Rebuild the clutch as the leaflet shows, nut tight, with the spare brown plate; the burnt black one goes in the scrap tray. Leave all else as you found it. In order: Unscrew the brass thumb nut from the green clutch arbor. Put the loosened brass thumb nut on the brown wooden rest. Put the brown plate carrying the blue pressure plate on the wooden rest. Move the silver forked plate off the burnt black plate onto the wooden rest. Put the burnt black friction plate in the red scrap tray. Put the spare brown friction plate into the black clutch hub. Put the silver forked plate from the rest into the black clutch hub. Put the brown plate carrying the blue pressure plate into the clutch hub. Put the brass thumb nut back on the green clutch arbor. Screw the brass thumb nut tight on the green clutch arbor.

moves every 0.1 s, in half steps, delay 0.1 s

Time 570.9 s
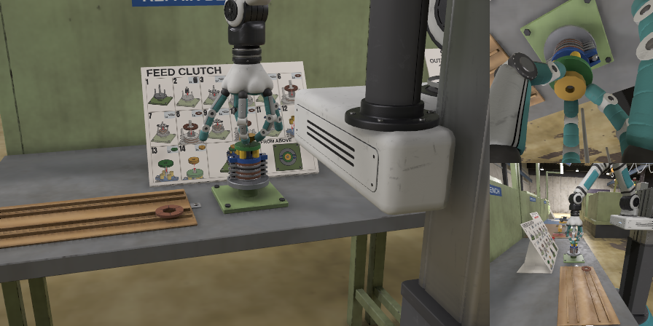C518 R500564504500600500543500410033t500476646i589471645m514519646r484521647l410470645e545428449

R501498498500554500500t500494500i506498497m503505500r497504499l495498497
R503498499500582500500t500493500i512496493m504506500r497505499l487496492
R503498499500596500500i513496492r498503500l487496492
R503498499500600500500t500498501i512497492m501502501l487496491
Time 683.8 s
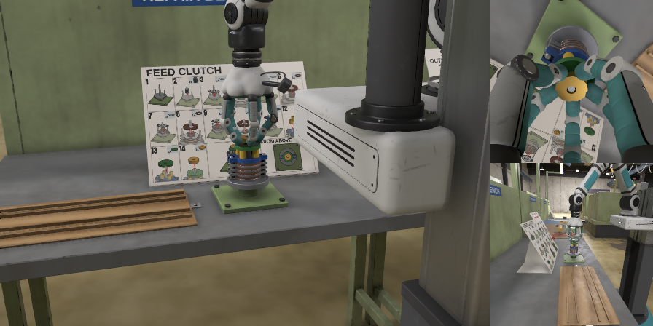C518 R500566503500600500400500509028t500479645i520492646m514518646r488520646l479493645e544428449

R501496503500604500500
R503496503500604500500i466515473r519466472l534513474
R503496503500604500500
R503496503503604499500
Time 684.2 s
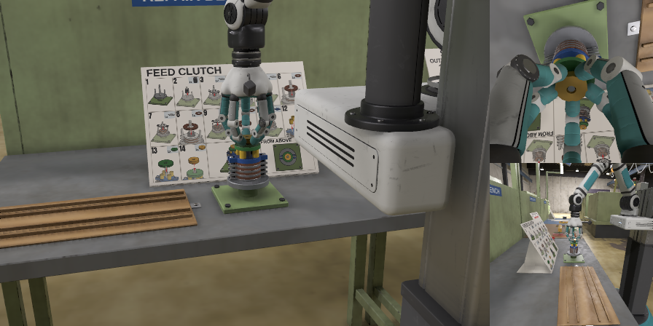C518 R500566503500600499444501583028t500479646i520492646m513518646r488519646l479492645e544429450

R503496503503604499500
R503496503500602500500
R506496502500602500500
R506496502500604500500r519466472l534515474
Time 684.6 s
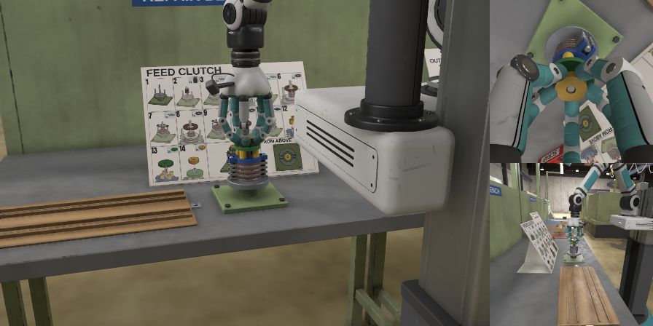C518 R500566504500600499518500598028t500479646i520492646m513518646r487519646l479492646e544429450

R506496502502604501500
R506496502502604501500
R506496500500604500500
R506496500500604500500
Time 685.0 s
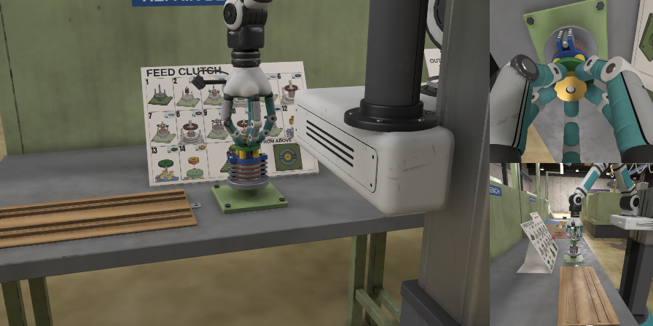C518 R500566504500600500582500557028t500479646i520493646m512518646r487519646l479492646e544429450

R504496500500604500500
R504496500501604498500
R504496500501604498500i467515473m479468471l534516473
R505496498500604500500
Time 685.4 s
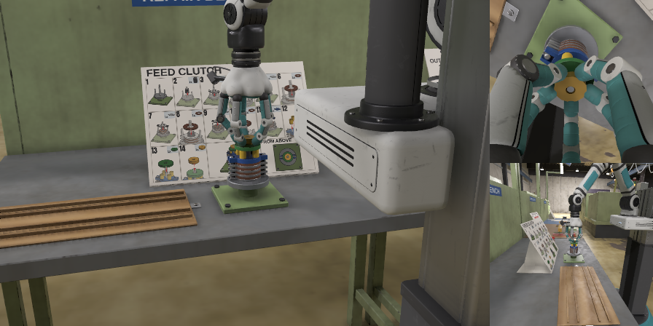C518 R500566504500600500600500492028t500479646i520493646m512518646r486519646l478492646e544429450

R505496498502590501500
R503496499500552500500
hold
Rt500523486i471514478m482471476r517469476l530516478
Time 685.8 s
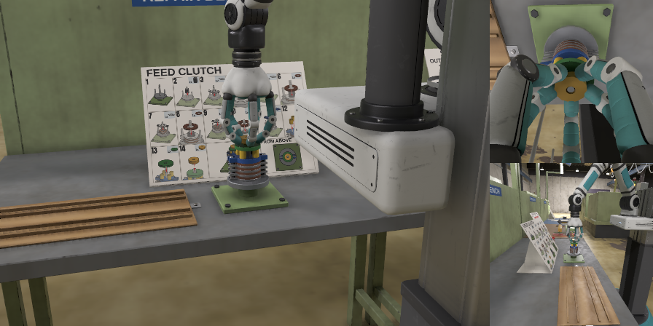C518 R500566504500600499576500435028t500479645i520493646m512518646r486519646l478492646e544429450

Rt500519490i477513484m486475482r514473482l524514484
hold
Rl525514483
R503494497t500519489i476511484m485475481r514473481
hold
Rt500520488i475510482m485474480r515472480l526515482
Rt500519489i476510483m485475481r514473481l525515483
Rt500521487i473511481m484473478r516471478l527516480
Rt500521488m484473479r517472479l528513481
Rt500510495i487505493m492487492r508486492l513507493
R503494497501496498500t500499500i500501500m500500501r500500501l500500501
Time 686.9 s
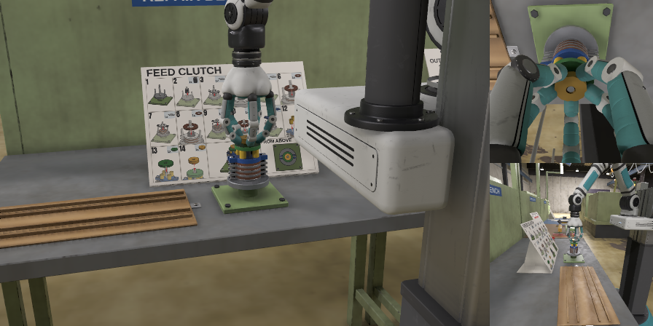C518 R500566504500600499576500435029t500479646i520494646m513518646r486519647l478492646e544428450

R503494497501494498500i501500500m500501500r499500500l499500500
R503496497500492500500r499500500
R503498499500482500500t500500499i500500499m500500499r500500499l500501499
R503498499500470500500t500499499i501500499m501501499r499501499l499501499
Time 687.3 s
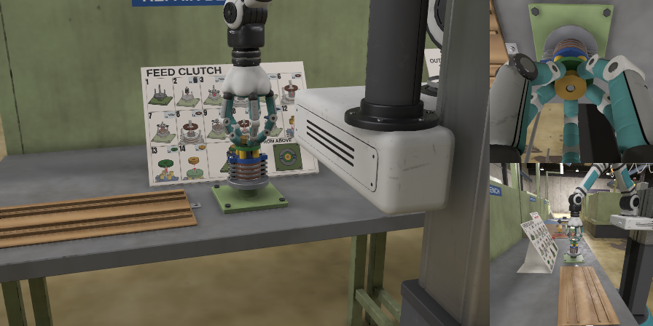C518 R500565504500600500580499440033t500476647i523493647m513520647r484520648l476491647e544428449

R501498498500444500500t500495499i505499499m504504499r497505499l495500499
R503498499499416502500t500493500i507498500m505505499l493499499
R503498499499400502500i505498501m504504500l495499500
R503498499500396500500m502502501l498500501
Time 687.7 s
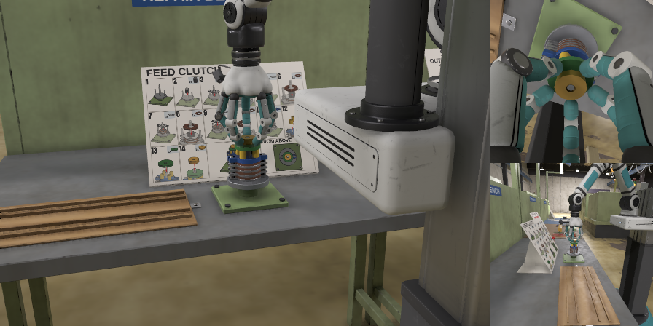C518 R500565504500600499599500485044t500470646i528492646m517524646r482524646l471490646e544428450

R503498499502396501500t500500501
R503498499499396502500
R503496499500396500500l501500500
R503498499500396500500
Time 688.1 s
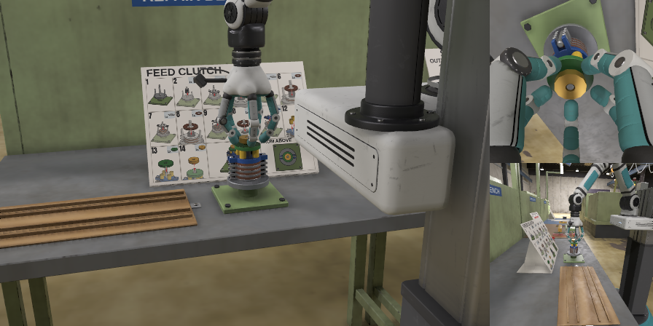C518 R500565504500600500586500551046t500469647i529491647m518525647r481525646l470491647e544428449

R501498498500396500500
R503498499500396500500
R503498499500396500500
R503498497500396500500
